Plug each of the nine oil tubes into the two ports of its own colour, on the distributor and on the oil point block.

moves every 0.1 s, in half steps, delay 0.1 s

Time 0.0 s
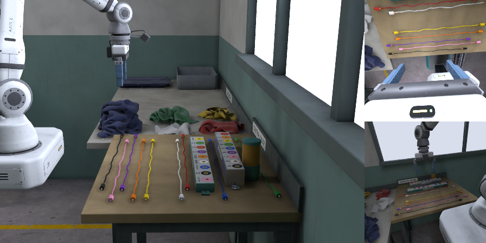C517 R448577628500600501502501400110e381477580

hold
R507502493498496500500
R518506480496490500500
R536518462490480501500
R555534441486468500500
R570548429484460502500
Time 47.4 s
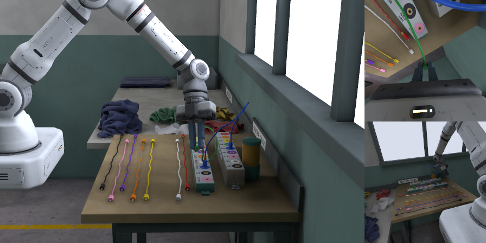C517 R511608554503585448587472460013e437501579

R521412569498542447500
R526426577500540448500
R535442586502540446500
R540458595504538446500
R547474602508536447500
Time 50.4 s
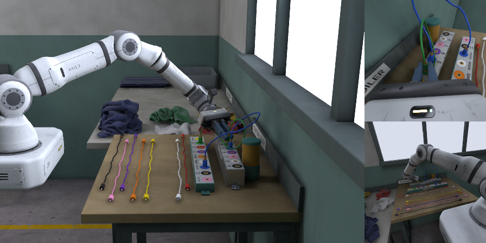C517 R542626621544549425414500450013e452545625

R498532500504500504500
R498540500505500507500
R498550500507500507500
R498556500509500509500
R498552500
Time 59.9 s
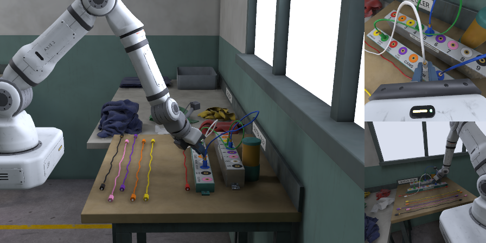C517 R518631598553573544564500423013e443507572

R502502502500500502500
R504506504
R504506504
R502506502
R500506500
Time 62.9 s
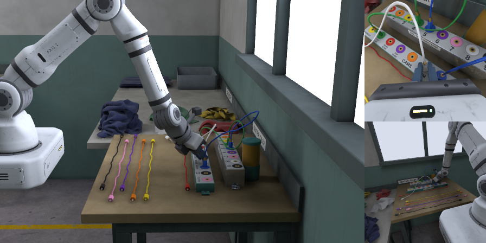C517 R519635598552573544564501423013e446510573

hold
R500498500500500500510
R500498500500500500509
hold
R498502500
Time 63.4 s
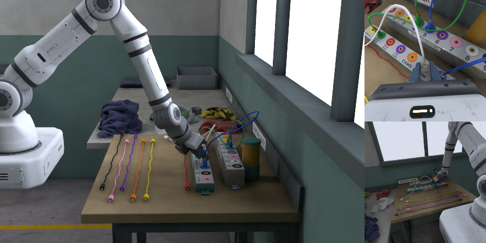C517 R519635599552573544564501423022e446510573

R498500500
R491486493502502500500
R481466486504502500500
R475434485512510503500
R477406493523520507500
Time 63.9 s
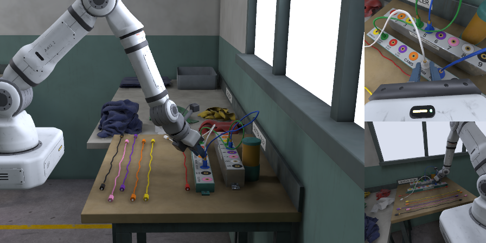C517 R516630597552573545563503422022e444507572

R477386504533528510500
R479378512539532514500
R476390532542528521500
R470412553543524527500
R466440577543520535500
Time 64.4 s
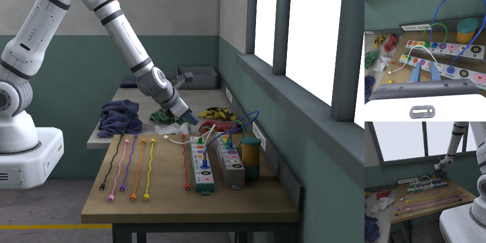C517 R509600601556563554538538416022e423490571

R460462594542514543500
R456478608539510548500
R453492618535508552510
R450504625530506556500
R450512627524504559500
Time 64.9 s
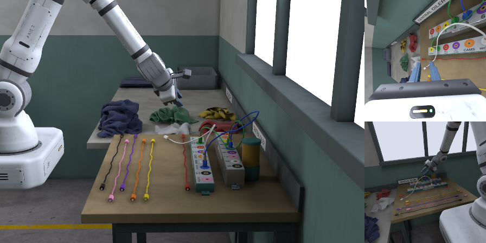C517 R497593629536562570503574433024e416487578

R452520626517504562500
R457526622513504564500
R464532613507508565500
R469540603501510564500
R478548590495514564500
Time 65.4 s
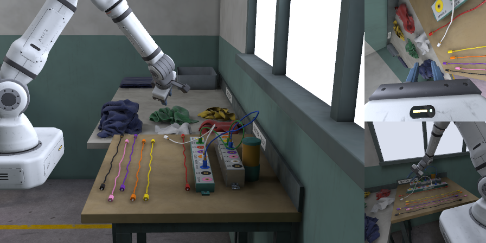C517 R486599662503564577455569443032e424493592

R488558575489520565500
R502570555485524563500
R514580536481528560500
R522586524480530556500
R522588518479528548500
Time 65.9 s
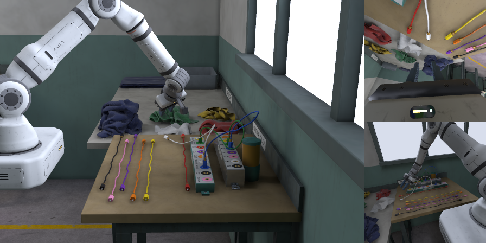C517 R485618678478568570415523452032e439510607

R515578512484520533500
R507562507492510515500
R502536500497504506500
R500512500
hold
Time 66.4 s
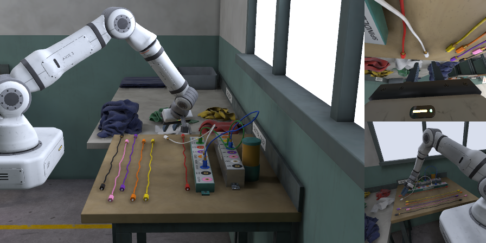C517 R488634680472569566408499461032e448526613

R498498500500500498500
R500500500
hold
R498500504508502503500
R491502511515506508500
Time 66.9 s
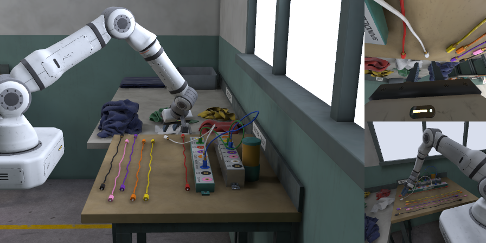C517 R488634681472569567408500462032e448526613

R486510517523510509500
R486520521527512509500
R490528515521510506500
R495534506510504503500
R498530500
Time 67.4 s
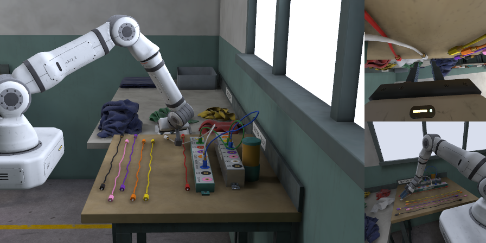C517 R485639684474553581405500470032e452532613

R500522500
R500512500
hold
hold
R500498500500500500468
hold
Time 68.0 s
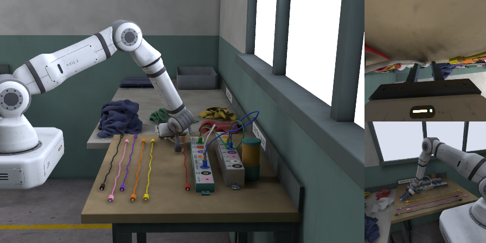C517 R485643684474553581405500469032e454536614

hold
hold
hold
hold
hold
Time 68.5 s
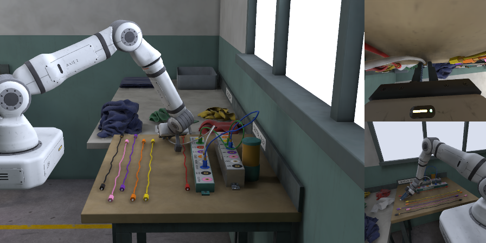C517 R486643684474553581405500469013e454536614

hold
R500472500
R500444500
R498422498
R498412496
R501406486501498494500
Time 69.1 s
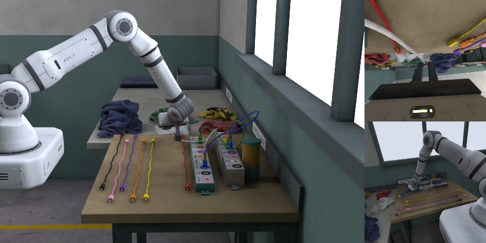C517 R485631684474553581405500470013e450528612

R505406472502494484500
R509408451501492472500
R513410431500490460500
R515414413497486449500
R519420401496484443500
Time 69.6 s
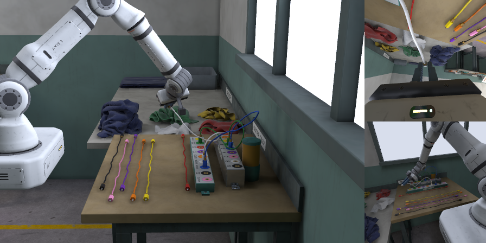C517 R488605671483558580410524464013e439508602

R527430394495482437500
R536440389491480435500
R545452384485480434500
R555462383481480434500
R565472382477478435500
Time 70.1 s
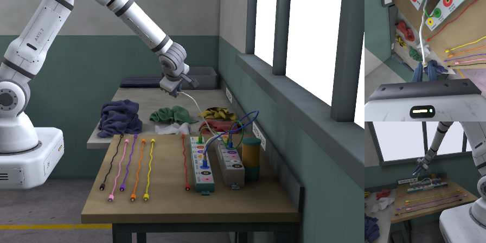C517 R497589641508567573446565446013e423491585

R573482381472478439500
R577492380468478442500
R581498380466476444500
R583506382463474448500
R585518384459472451500
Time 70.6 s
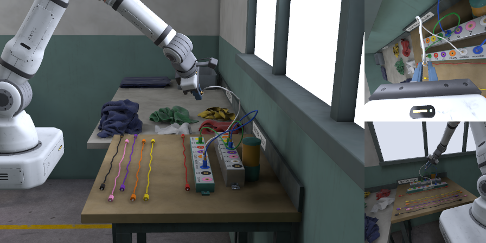C517 R517585609533574558499562422013e421489575

R582536390454468457500
R577554400454464461500
R563582422457460469500
R548606445460460480500
R536616466465462488500
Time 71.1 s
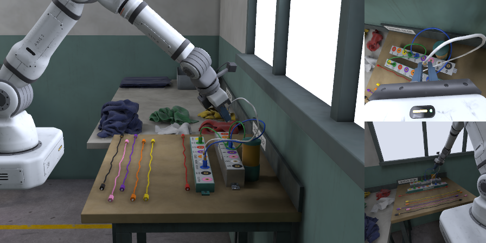C517 R536600583544580541544521413013e433498567

R524614480471466493500
R515592492481476494500
R510564497488486497500
R504532498494494499500
R500510500498498500500
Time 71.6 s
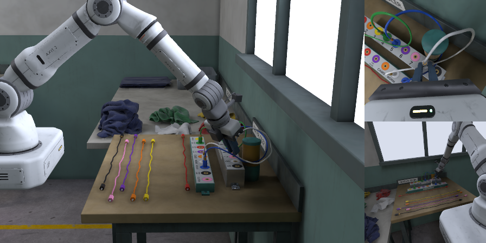C517 R542623579539585534564501424013e448512566

hold
hold
hold
R500484500
R500468500
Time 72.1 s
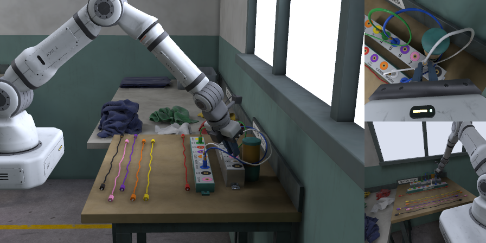C517 R542624579539585534565501424013e449513566

R500464500
R500472500
R500484500
hold
hold
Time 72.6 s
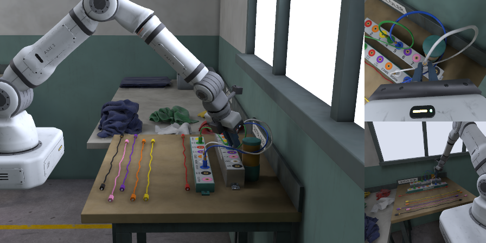C517 R542617579540585534565501424013e446510566

hold
R497480492
R494456481
R489440471
R488440464
R480470460
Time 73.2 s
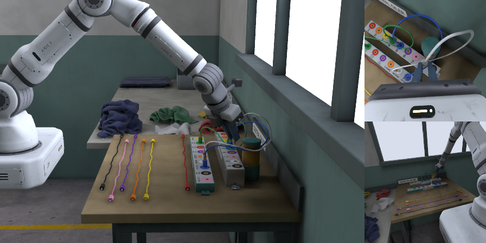C517 R541609576540585534565501424013e442506565

R474506457
R479542468
R488564483
R503574512
R518568536
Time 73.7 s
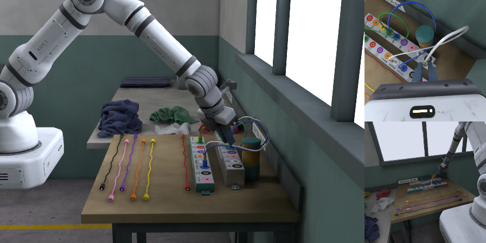C517 R536613567540585534565501424013e441506560

R523546545
R520524542
R516508538
R513504532
R508500519
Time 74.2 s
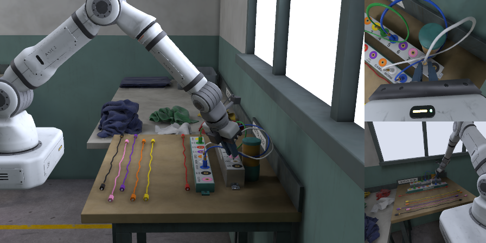C517 R540624576539585534565501424013e448513565

hold
R500498500
hold
hold
R502502500
R504506502
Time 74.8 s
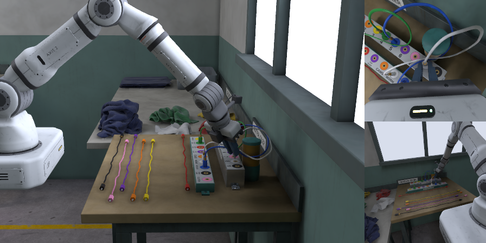C517 R542624579540585534565501424013e449513566

R504506502
R502506500
R500506500
R500510500
R500516500
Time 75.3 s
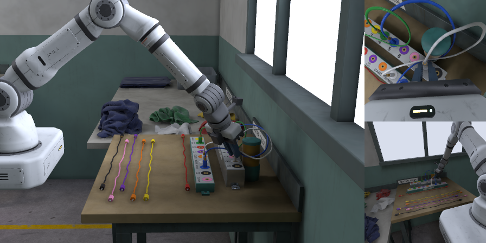C517 R542625580539585534565501424013e450515566

R500522500
R500528500498500502500
R498536500495500506500
R498546500
R498550500497500508500
